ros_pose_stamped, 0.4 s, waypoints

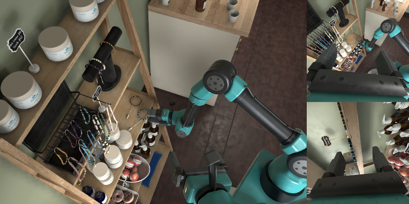R 700 -68 -3, 87 42 -24, -21 -12 -97, 66. L 333 212 669, 72 -54 -44, -67 -71 -22, 94. Camera 279 423 1314, 31 -38 -87, -79 -62 -1
right_pose: {position: {x: 0.7002, y: -0.0684, z: -0.0030}, orientation: {x: -0.671, y: 0.414, z: -0.332, w: 0.519}}
right_gripper: {position: 0.0660}
left_pose: {position: {x: 0.3332, y: 0.2118, z: 0.6686}, orientation: {x: 0.764, y: -0.369, z: 0.518, w: 0.104}}
left_gripper: {position: 0.0940}

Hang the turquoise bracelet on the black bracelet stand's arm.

right_pose: {position: {x: 0.7004, y: -0.0660, z: 0.0029}, orientation: {x: -0.594, y: 0.397, z: -0.389, w: 0.582}}
